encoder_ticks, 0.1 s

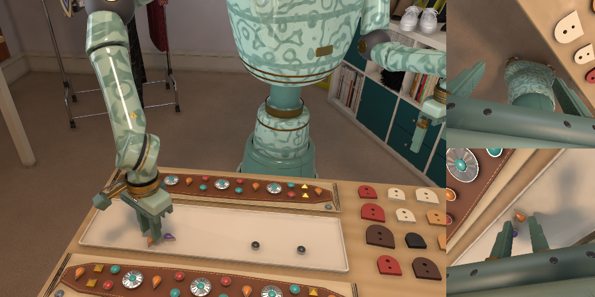R joints 34 72 -79 71 -105 49 54, 294 -569 41, -1 -1 -100, -93 -37 1, 26. L joints 14 -4 -9 93 46 -131 57, 408 171 101, 0 0 -100, 0 -100 0, 110. Torso joints 447. Base. Camera 845 -683 628, -73 39 -57, 48 88 -1
2434,2871,1149,2857,856,2601,2657,26,2204,2006,1947,3105,2570,554,2695,110,447,0,0,2048

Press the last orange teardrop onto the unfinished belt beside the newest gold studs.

2430,2868,1149,2852,857,2593,2657,26,2204,2006,1947,3105,2570,554,2695,110,447,0,0,2048
